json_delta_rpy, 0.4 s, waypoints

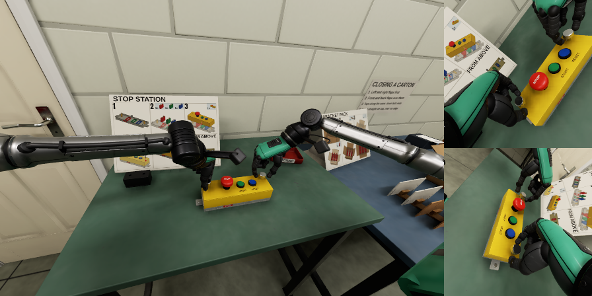R 451 -317 959, 1 -1 -100, 36 93 0, 16, tips 15 25 124, 16 69 125, 7 43 72, -10 41 63, -22 40 57. L 474 -127 961, -1 0 -100, -85 53 1, 16, tips 15 -25 124, 15 -69 125, 6 -43 73, -10 -41 62, -22 -40 57. Base. Camera 153 -33 1296, 78 -33 -53, -36 -93 5

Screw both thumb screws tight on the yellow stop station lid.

{"right": {"position": {"x": 0.0, "y": 0.5, "z": 0.1}, "rotation": {"roll": 0.3, "pitch": 0.0, "yaw": 49.7}, "grip": 0.11, "thumb": {"thumb_x": 0.0, "thumb_y": 4.0, "thumb_z": 0.0}, "index": {"index_x": -0.5, "index_y": -3.6, "index_z": 0.0}, "middle": {"middle_x": 0.0, "middle_y": 0.0, "middle_z": 1.5}, "ring": {"ring_x": 0.0, "ring_y": 0.0, "ring_z": 2.5}, "little": {"little_x": 0.6, "little_y": -0.8, "little_z": 1.9}}, "left": {"position": {"x": 1.7, "y": -0.6, "z": 0.4}, "rotation": {"roll": 0.5, "pitch": -0.6, "yaw": 50.0}, "grip": 0.11, "thumb": {"thumb_x": -0.4, "thumb_y": -4.0, "thumb_z": 0.0}, "index": {"index_x": 0.0, "index_y": 4.0, "index_z": 0.0}, "middle": {"middle_x": 0.0, "middle_y": -0.1, "middle_z": 1.2}, "ring": {"ring_x": 0.0, "ring_y": 1.1, "ring_z": 4.4}, "little": {"little_x": 0.3, "little_y": 0.2, "little_z": 1.5}}, "base": {"forward": 0.1, "left": 0.0, "turn_left": 0.0}}
